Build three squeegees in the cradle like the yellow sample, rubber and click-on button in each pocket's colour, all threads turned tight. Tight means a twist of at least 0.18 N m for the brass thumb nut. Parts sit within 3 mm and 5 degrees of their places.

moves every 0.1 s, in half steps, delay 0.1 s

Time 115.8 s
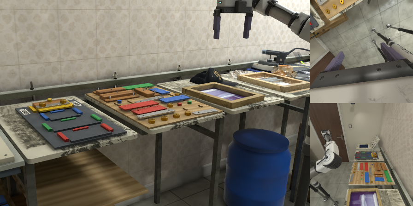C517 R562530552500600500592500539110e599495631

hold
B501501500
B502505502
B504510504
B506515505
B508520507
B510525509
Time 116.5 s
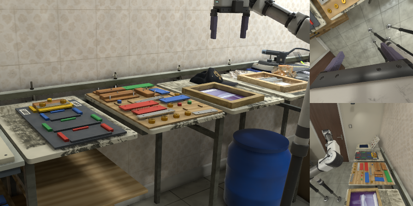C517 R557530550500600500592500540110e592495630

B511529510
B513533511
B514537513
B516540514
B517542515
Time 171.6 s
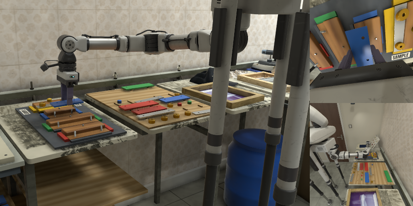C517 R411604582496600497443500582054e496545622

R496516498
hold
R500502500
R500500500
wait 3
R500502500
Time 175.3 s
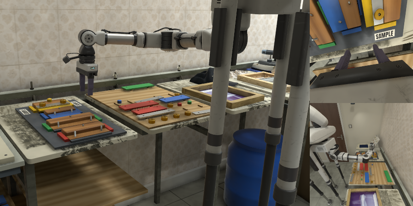C517 R430599617497600498443500582068e521543642

R555500603502500498500e567494532
R555500603e561492527
R555500603e560496523
R557500603500500498500e558494521
R555500603
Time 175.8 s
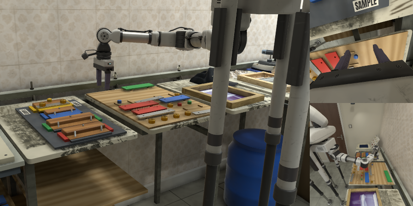C517 R444599643497600499443500582068e538543649

R555500603502500498500
R555500603
R557502603502500498500e543492509
R555500603e533488508
R555500603e532490506
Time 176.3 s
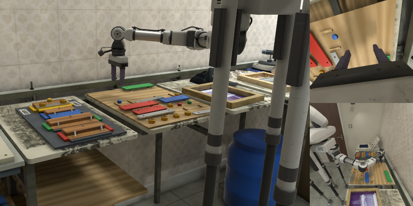C517 R460599672499600500442500582068e549541652

R555500601e524496505
R555500603502500498500e518496502
R555504603e510494501
R553508599e504494500
R545520586502500498500
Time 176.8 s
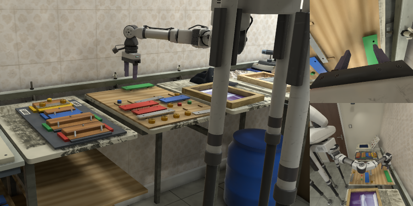C517 R473600696500600500442500582068e553540652

R533532566
R520534538
R508528517
R502516504
hold
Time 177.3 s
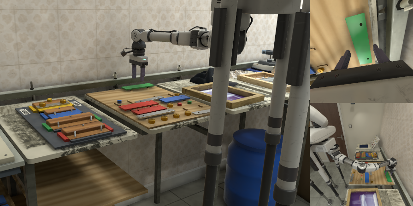C517 R479606708501600501442500582068e550543652

R500502500
hold
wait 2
R500514500
R500526500
R500534500
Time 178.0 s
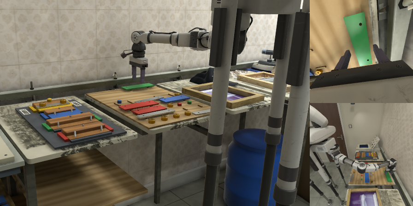C517 R479609708501600501442500582068e550544651

R500530500
R500524500
R500516502
R500508502
hold
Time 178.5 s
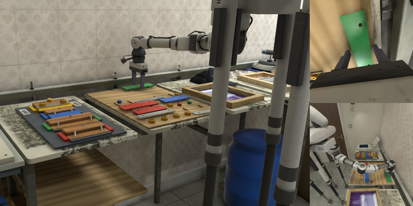C517 R479615708501600501442500581068e549547651

hold
R500500500500502500460
R500500500500502500460
R500502500500500500460
hold
R500500500
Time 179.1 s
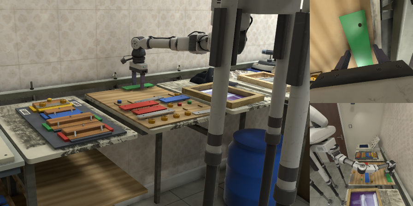C517 R479615708501600501442500582054e549547651

R500500500500500500460
R500500500500500500490
R500500500500500500490
R500500500500500500490
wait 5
R500478500e506482503
R498456496
R496434483
R488432462
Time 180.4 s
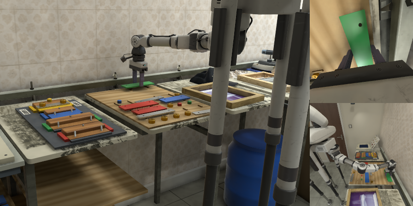C517 R479609707501600501442500582054e551543652

R479442435
R470464410e526488503
R466482394e520494502
R462492389e506504501
R461500385e502508498
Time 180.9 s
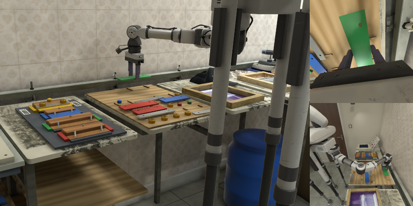C517 R472599687500600502443499582054e556540653

R461502385e488508499
R461502385e482504498
R460500387
R460498387
R460500387
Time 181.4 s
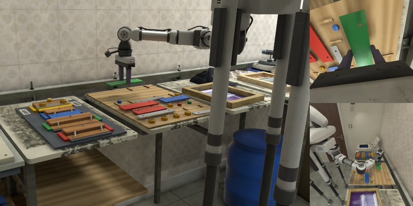C517 R462599658500600501443499582054e552542652

R462500387
R462500387e451502490
R462500387e445498488
R460500387e438504483
R461500385e438504481
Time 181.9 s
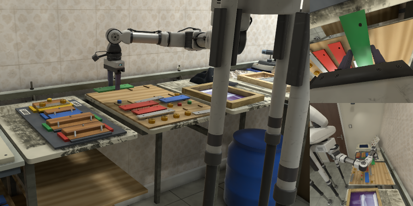C517 R452599629500600501443499582054e539544649

R460500387
R462498387
R462498387
R462500387
R462500387e421498455
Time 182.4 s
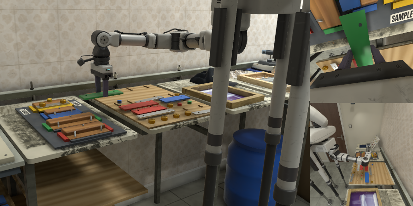C517 R442599600500600501443499582054e520545641

R460500387e423496451
R460500387e424500445
R462502387498498500500e423502437
R464506391e429502436
R467516404e440506439
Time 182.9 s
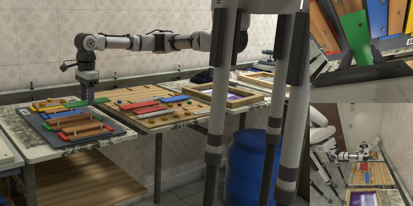C517 R432599571501600501442500581054e501545627

R474528425e455512449
R485532454
R492526479
R496514496
R498506500
